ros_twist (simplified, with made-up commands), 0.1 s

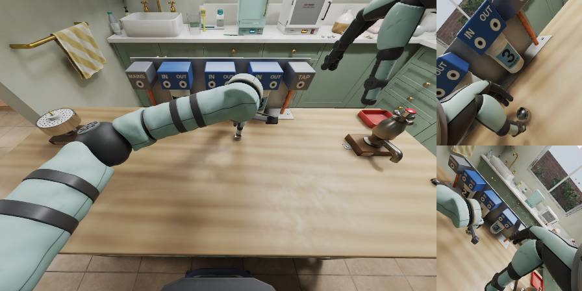R 441 -185 1126, 0 0 -100, 100 0 0, 81, tips 13 -10 103, 18 89 104, 3 90 105. L 589 -68 884, 0 0 -100, -100 8 0, 43, tips 13 -11 105, 18 -67 106, 3 -67 106. Camera 234 -1 1223, 64 0 -77, 0 -100 0

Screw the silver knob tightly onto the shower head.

right_twist: {linear: {x: 0.000, y: 0.000, z: 0.000}, angular: {x: 0.00, y: 0.00, z: 0.00}}
right_gripper: {position: 0.081}
right_thumb: {thumb_x: 0.000, thumb_y: 0.000, thumb_z: 0.000}
right_index: {index_x: 0.000, index_y: 0.000, index_z: 0.000}
right_middle: {middle_x: 0.000, middle_y: 0.000, middle_z: 0.000}
left_twist: {linear: {x: 0.001, y: 0.001, z: -0.050}, angular: {x: 0.10, y: -0.08, z: 0.00}}
left_gripper: {position: 0.034}
left_thumb: {thumb_x: 0.000, thumb_y: -0.030, thumb_z: 0.000}
left_index: {index_x: 0.000, index_y: 0.020, index_z: 0.000}
left_middle: {middle_x: 0.000, middle_y: 0.020, middle_z: 0.000}
